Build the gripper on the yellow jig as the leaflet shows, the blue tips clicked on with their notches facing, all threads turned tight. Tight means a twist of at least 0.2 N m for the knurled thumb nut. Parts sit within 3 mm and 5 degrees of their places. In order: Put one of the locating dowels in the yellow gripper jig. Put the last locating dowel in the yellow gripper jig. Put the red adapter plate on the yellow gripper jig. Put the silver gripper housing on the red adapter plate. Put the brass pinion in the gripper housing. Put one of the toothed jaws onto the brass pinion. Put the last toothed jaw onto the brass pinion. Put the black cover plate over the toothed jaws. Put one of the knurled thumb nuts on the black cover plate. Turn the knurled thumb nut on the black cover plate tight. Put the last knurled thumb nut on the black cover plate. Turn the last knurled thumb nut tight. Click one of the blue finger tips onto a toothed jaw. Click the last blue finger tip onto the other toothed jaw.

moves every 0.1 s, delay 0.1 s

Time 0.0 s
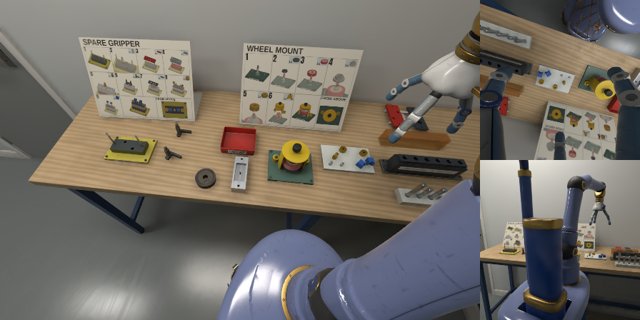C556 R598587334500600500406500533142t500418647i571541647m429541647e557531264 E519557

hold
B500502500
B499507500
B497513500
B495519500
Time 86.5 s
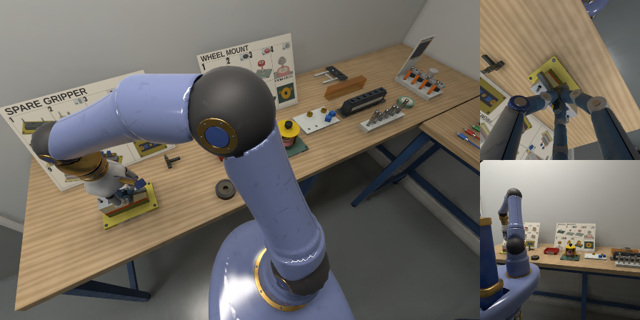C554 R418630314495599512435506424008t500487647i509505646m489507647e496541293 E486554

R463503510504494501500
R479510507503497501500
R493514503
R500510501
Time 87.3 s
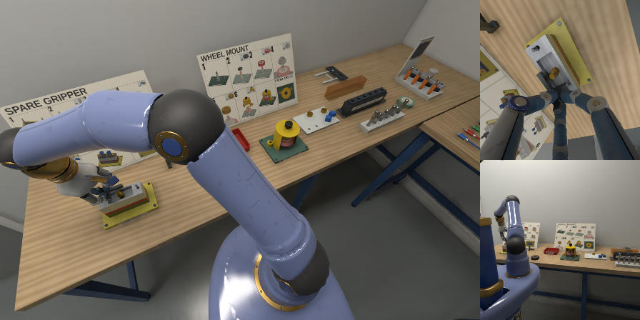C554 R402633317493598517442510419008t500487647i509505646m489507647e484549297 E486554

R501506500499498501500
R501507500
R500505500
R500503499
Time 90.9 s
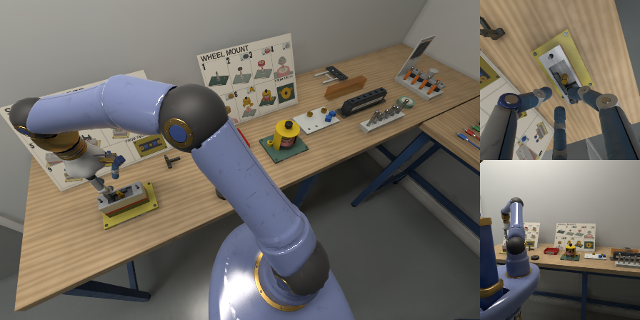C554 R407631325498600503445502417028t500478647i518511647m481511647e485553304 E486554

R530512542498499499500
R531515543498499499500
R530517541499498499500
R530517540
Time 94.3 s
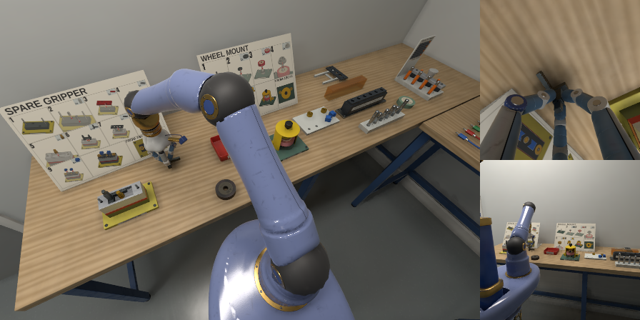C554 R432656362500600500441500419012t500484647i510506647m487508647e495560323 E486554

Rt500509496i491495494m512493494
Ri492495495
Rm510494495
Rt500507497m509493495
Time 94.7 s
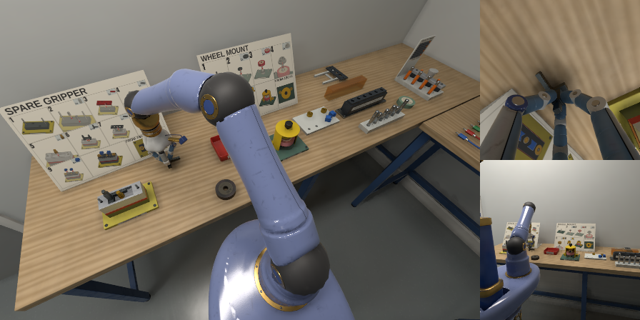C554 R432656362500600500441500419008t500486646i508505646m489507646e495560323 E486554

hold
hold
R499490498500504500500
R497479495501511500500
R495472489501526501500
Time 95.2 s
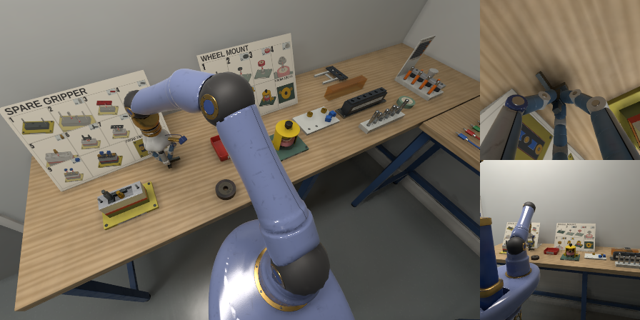C554 R432656362500600500441500419008t500486646i508504646m489507646e495559323 E486554

R492471483501541501500
R490472479500550502500t500509495i490495494m510491493
R489473478500553502500t500511495i489495493m512491493
R489475478500553502500i489494493m512490492
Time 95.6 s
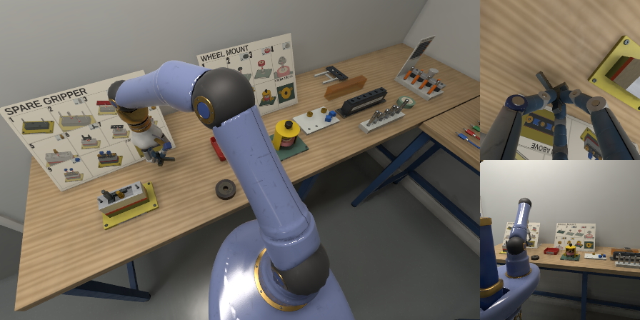C554 R429643355498600501407499464008t500486646i508504646m489506646e495552314 E486554

R489477478500553502500
R489478478500554502500
R489480478499554502500
R489482477499553503500
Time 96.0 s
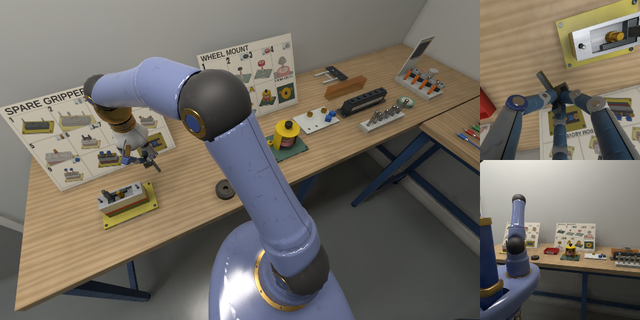C554 R424633346497600503409496542007t500486646i508504645m489506646e492547303 E486554

R489483478499553503500
R490485477499554503500
R490488478499553503500
R489493478498553504500
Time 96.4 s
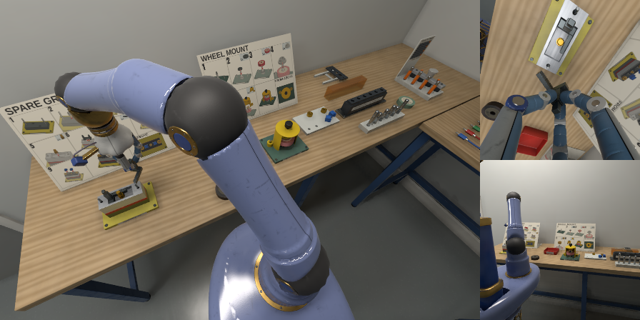C554 R419626336496600504468495594007t500486646i508504645m489506646e491544294 E486554

R489498479498552504500
R491508482499544503500
R494517485499535502500
R497520492499520502500
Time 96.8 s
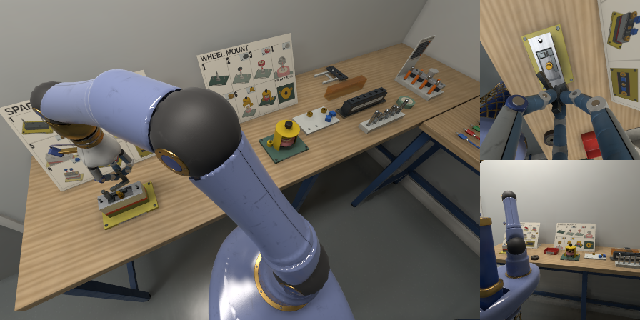C554 R415626327494600505541497591007t500486646i508504645m489506646e489543288 E486554

R499518498
R500510500
hold
hold
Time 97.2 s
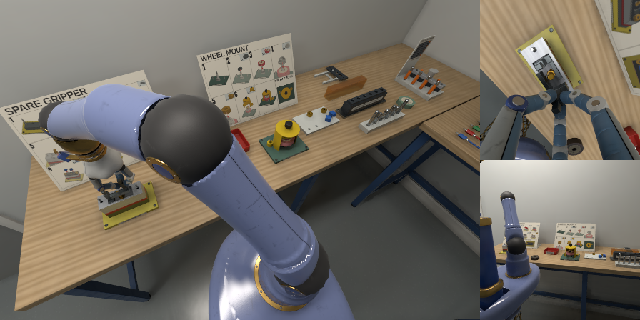C554 R414633325494600506556499583007t500486646i508504645m489506646e487544287 E486554

Rt500511494i490495494m512489492
R500500500
R500504499501500500500
R500507499502499500500
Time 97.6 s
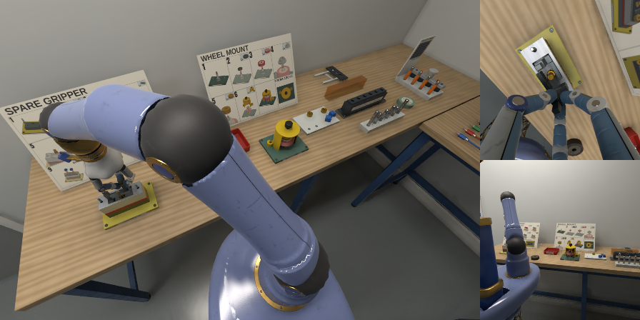C554 R414633325494600506556499583007t500486646i508504646m489506646e487544287 E486554

R500508499
R501506499
R501503499
hold
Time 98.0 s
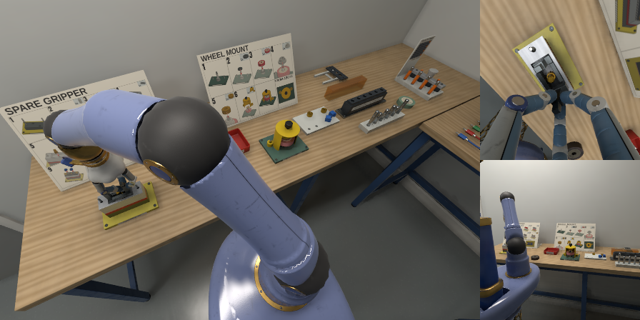C554 R414636324494600507555497583007t500486646i508504646m489506646e486545287 E486554

R501500498
R501500498499500499500
R500502500497500498500
R499504503494500497500
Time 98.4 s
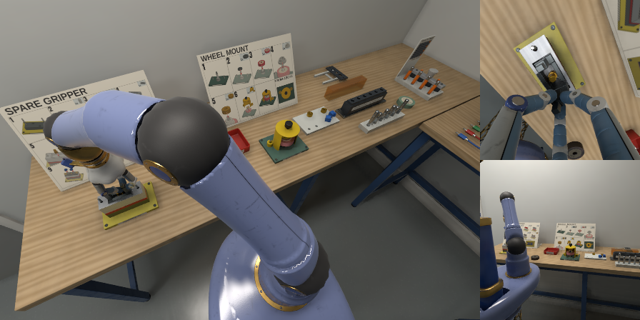C554 R414637324495600506555498583007t500486646i508504645m489506646e486545287 E486554

R498505504492500497500t499512494i491495495m512488492
R498506504493500497500
R499506504495500498500
R500505502497500499500
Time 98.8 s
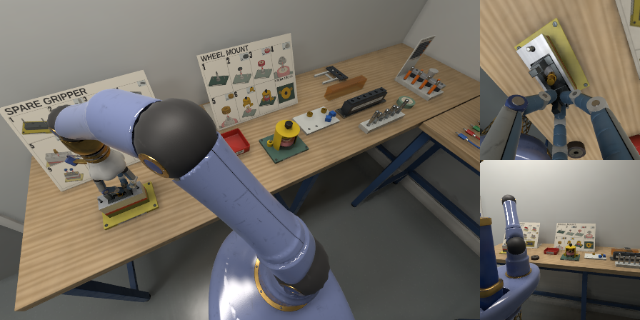C554 R413639325499600497555503583007t500486646i508504646m489506646e482549291 E486554

R501502501
hold
hold
R500501500t500509496i494496497m509491495
Rt500503499i498499499m503497498
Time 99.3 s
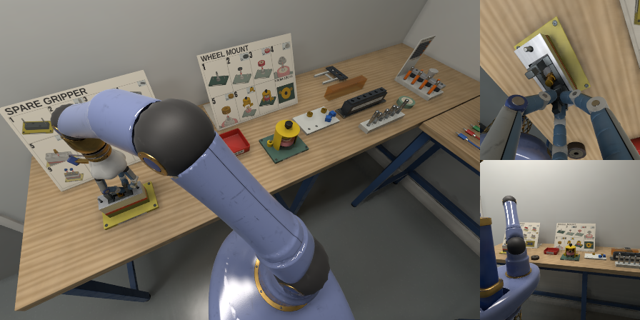C554 R413640325500600495555505583007t500486646i508504646m489506646e481550293 E486554

Rt500499500i501500500m499500500
Rt500499500i501501500m499501500
Rt500498500i502501500m498501500
Rt500498500i502501500m498501500
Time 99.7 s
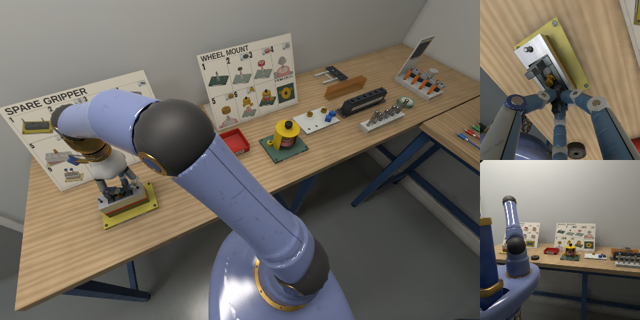C554 R413641325500600495555505583010t500484647i509505646m488507647e481550293 E486554

Rt500495500i506504500m495503500
R500499500t500495500i507504501
Rt500498500
hold
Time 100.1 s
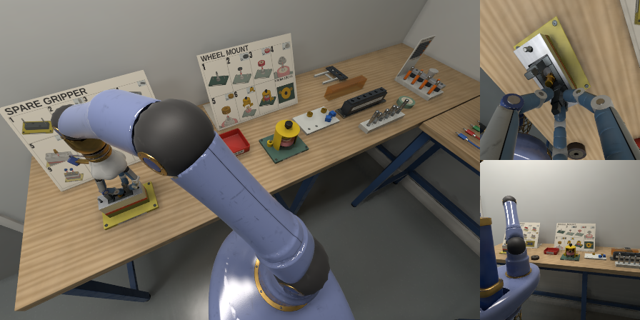C554 R413641325500600495555505583020t500480647i514508646m484509647e481550293 E486554

R500498500i502501500
R500492500
R500484500
R501475500502500500500
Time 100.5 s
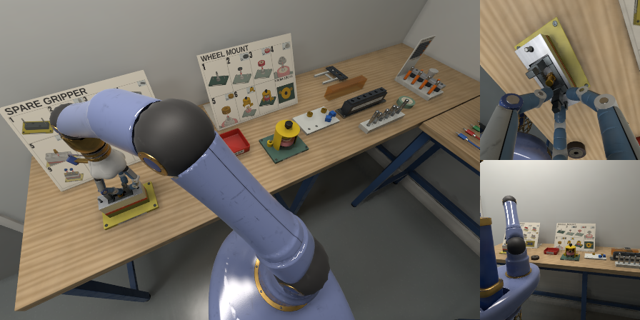C554 R413639325500600495555505583024t500480647i517509647m483510647e481550293 E486554

R501470500504500500500
R500474499503500500500
R500481500502500500500
R500490501
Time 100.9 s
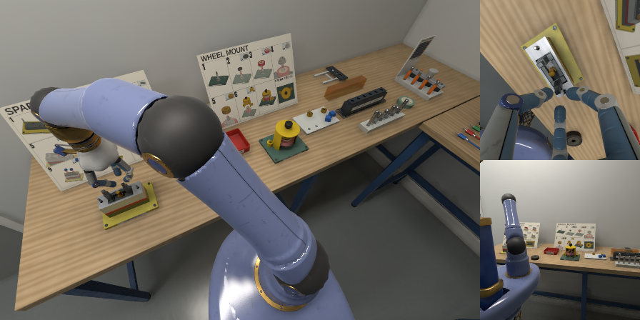C554 R413628325499600499555502583024t500480647i517510647m483510647e484547290 E486554

hold
hold
hold
hold
B501496500
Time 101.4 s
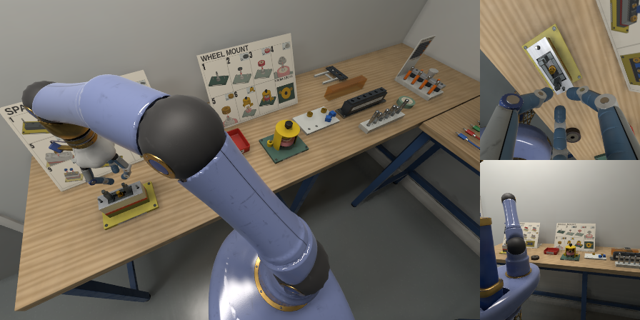C554 R413626326499600499555501583024t500480647i517510647m483510647e485546290 E486554

B503490500
B505482501
B506475501
B508468501
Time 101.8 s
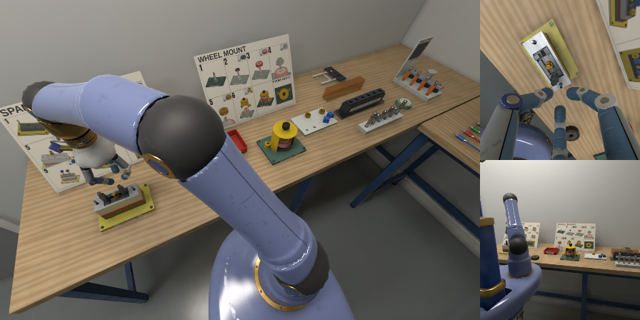C554 R413626326500600499555501583024t500480647i517510647m483510647e485546290 E486554

B510462501
B511456501
B513449501
B514444501
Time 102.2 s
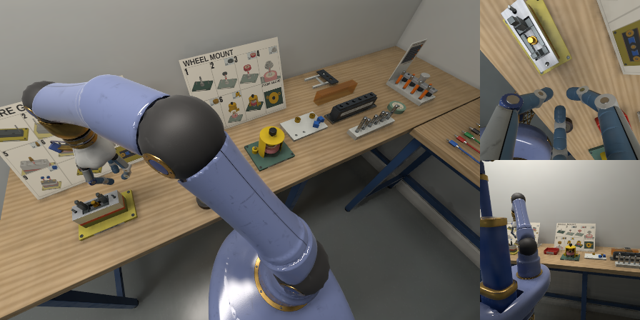C554 R413626325500600499555501583024t500480647i517510647m483510647e485546290 E486554

B516440501
B516437501
B517435502
B518432502
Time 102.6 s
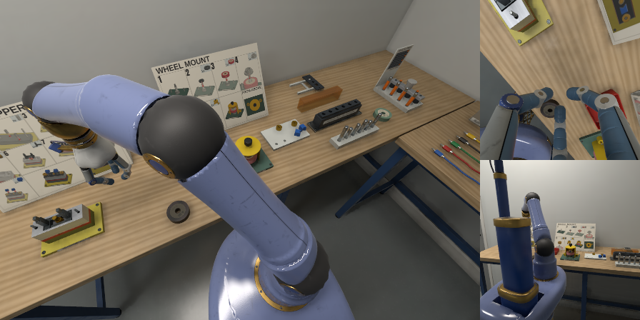C554 R413626325499600499555501583024t500480647i517510647m483510647e485546290 E486554

B518431502
B518431502
B518431502
B517432501
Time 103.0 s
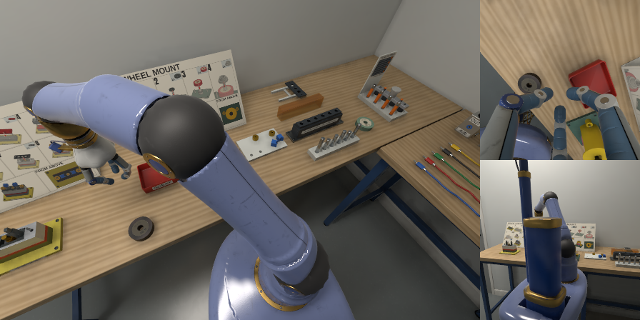C554 R413626326499600499555501583024t500480647i517510647m483510647e485546290 E486554

B517434501
B516437502
B515442502
B514446501
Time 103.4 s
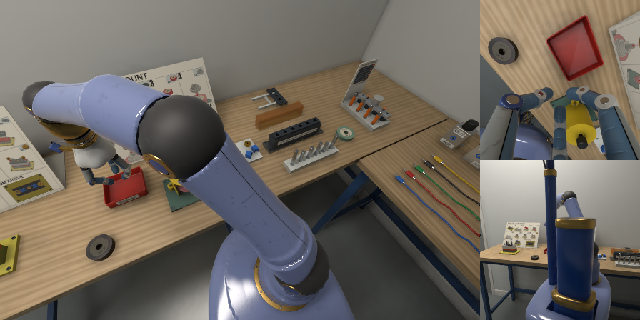C554 R413626325499600499555501583024t500480647i517510647m483510647e484546289 E486554

B513451501
B511457501
B509463501
B508469501
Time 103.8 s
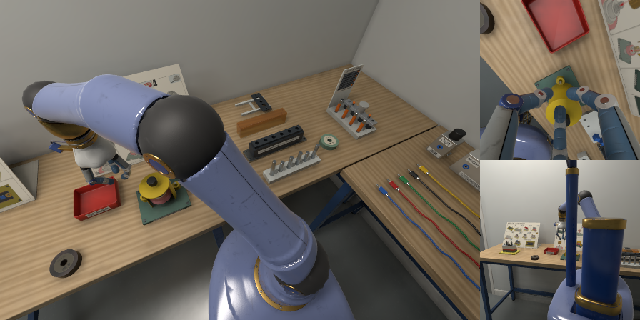C554 R413626325499600499555501583024t500480647i517510647m483510647e484546289 E486554

B506476500
B504484500
B502492500
B504495500
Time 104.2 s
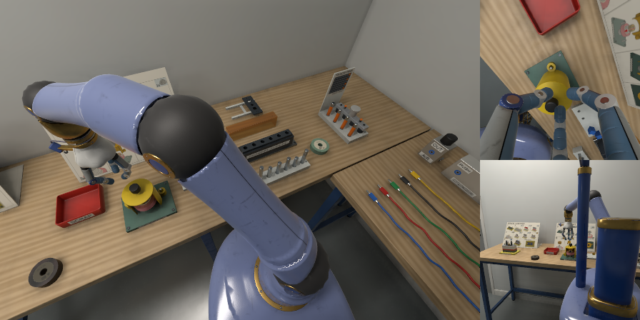C554 R413625325499600499555501583024t500480647i517510647m483510647e484546290 E486554

B511490500
B521482501
B526478501
B524479500
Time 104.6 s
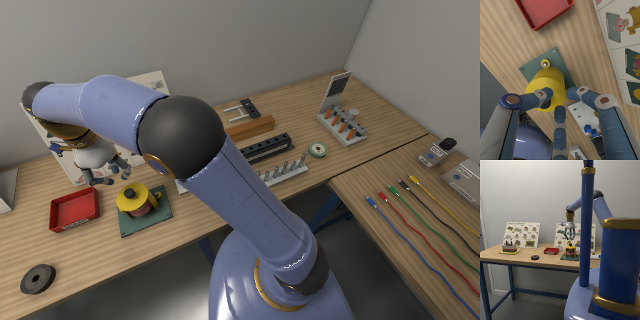C554 R413626326500600500555501583024t500480647i517510647m483510647e486546292 E486554

B517486500
hold
hold
hold
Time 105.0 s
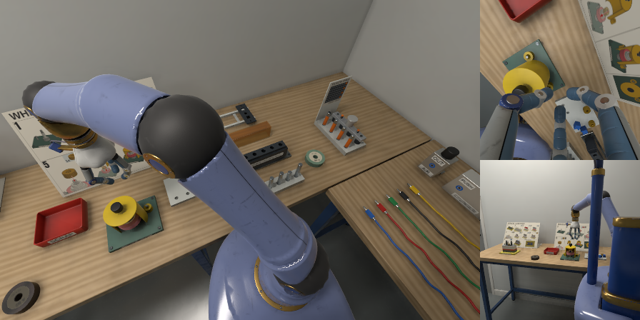C554 R413626325499600499555501583024t500480647i517510647m483510647e484546289 E486554

hold
hold
hold
hold
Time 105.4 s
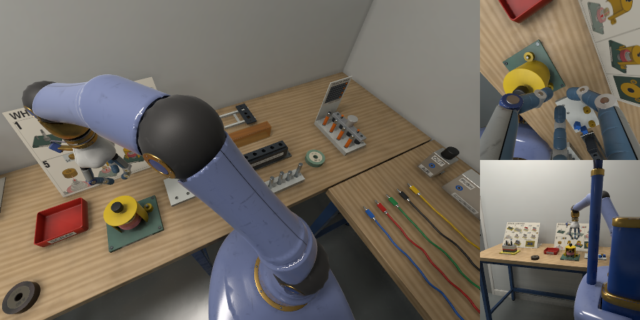C554 R413626325499600499555501583024t500480647i517510647m483510647e485546290 E486554

hold
R507497506500498500500t500496500i504503500m496502500
R514495514500496500500t500490500i509505500m491505500
R525497525500493500500t500485500i513508500m487507500
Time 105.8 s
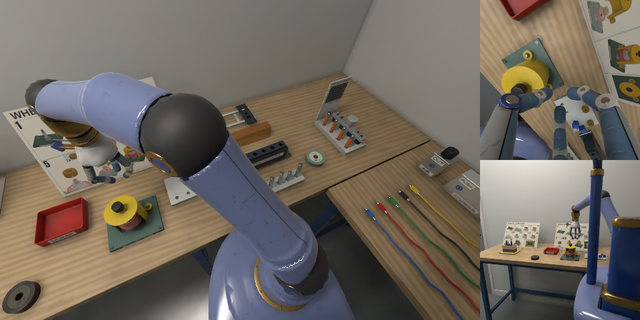C554 R415625327499600500553501585028t500478647i519511646m481511647e485546290 E486554

R533500533500490500500t500483500i515509500m485509500
R538502538500489500500t500488500i512507500m488507500
R539505539500489500500t500493500
R540507540500488499500
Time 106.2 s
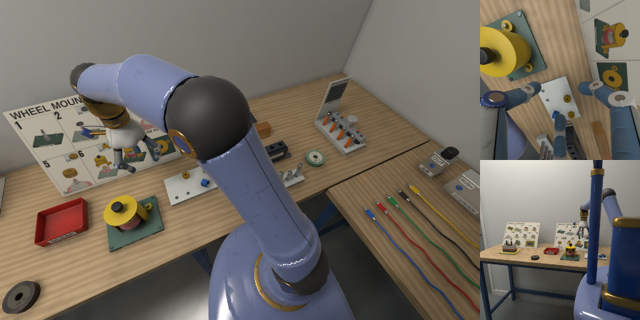C554 R429625342499600500541501591064t500460647i534520647m466520647e492543294 E486554

R540507540500488499500
R540508540500489500500
R540509540500489500500
R540509540500488500500
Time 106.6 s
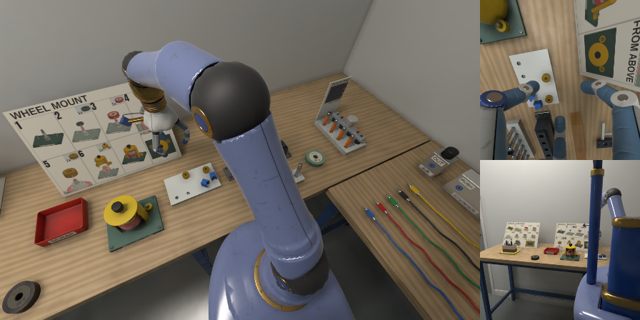C554 R447629360499600499524501597068t500458647i536521647m464521647e498543301 E486554

R539509539501488500500
R540510540501488499500
R540510540500489499500
R539511539500489500500
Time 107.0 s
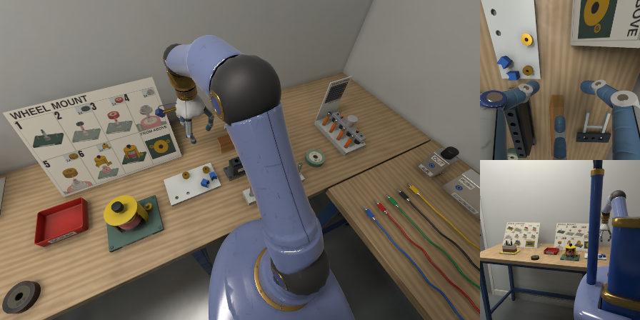C554 R464633377500600499506501600068t500458647i536521647m464521647e503545309 E486554

R539511539501488500500
R539512539501488500500
R539513539500489500500
R539514539500489500500
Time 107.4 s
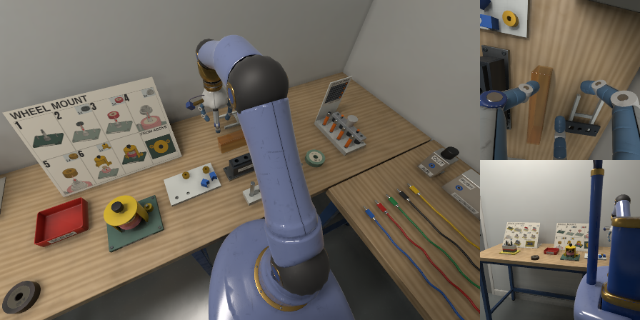C554 R481638394500600499488501599068t500458647i536521647m464521647e508551320 E486554

R540514539501489500500
R539515539501489500500
R537517538501489500500
R535519536501489500500
